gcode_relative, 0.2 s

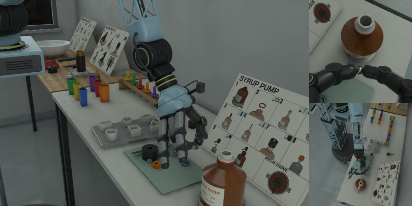R 482 -599 157, 23 -52 -82, -89 -45 4, 8, tips 0 -19 158, 30 109 169, 0 13 160, -30 110 169. Camera 40 -1246 576, 41 84 -36, 90 -44 0

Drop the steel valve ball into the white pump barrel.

G91 G1 X6.9 Y-35.4 Z29.1 A-9.4 B-5.5 C-0.7 S0.0
M100 (index) 0.0 -3.2 1.6
M100 (middle) 0.0 -1.0 0.0
M100 (ring) 0.0 -2.8 1.4
